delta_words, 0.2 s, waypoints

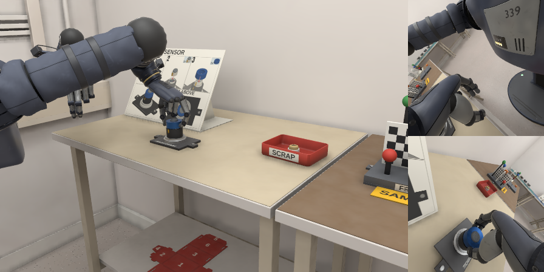R -101 293 1072, 0 100 0, 93 0 -38, 42, tips 13 18 124, 24 75 125, 6 74 125, -10 43 56, -22 41 51. L -378 235 1013, 0 100 0, -34 0 94, 39, tips 15 -20 125, 24 -74 126, 6 -74 125, -10 -40 66, -21 -39 60. Base. Camera 1209, -1 30 95, 100 3 0

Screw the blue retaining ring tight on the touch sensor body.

R away 2 cw 4 close 1t501499500i500501500m500501500r500499500l500500500 L away 1 tipaway 0 close 1t500500500i500500500m500499501r500500500l499500500 B500500500
